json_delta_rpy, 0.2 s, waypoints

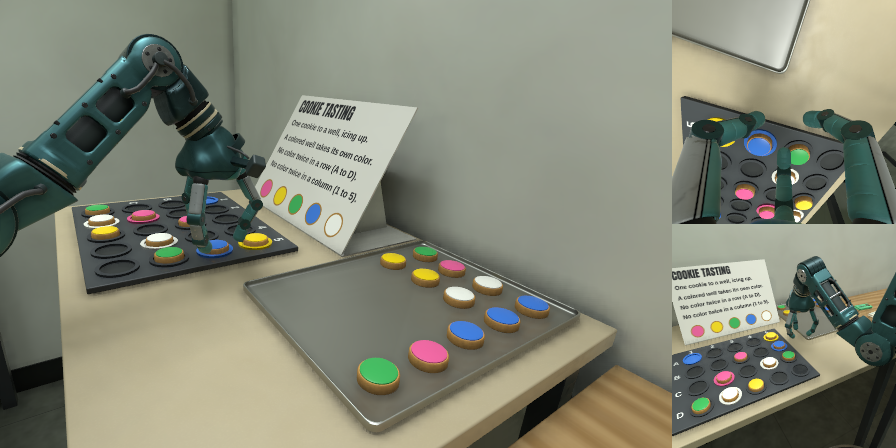R 410 20 72, -1 1 -100, -93 36 1, 53, tips 0 -34 152, 30 17 152, -30 17 152. Base. Camera 140 -502 296, 67 66 -33, 72 -70 5

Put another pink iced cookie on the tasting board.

{"arm": {"position": {"x": 14.5, "y": -57.7, "z": -1.1}, "rotation": {"roll": -0.5, "pitch": -0.1, "yaw": -6.0}, "thumb": {"thumb_x": 0.0, "thumb_y": -0.1, "thumb_z": 0.0}, "index": {"index_x": -0.2, "index_y": -0.4, "index_z": 0.1}, "middle": {"middle_x": 0.4, "middle_y": -0.6, "middle_z": 0.3}}}
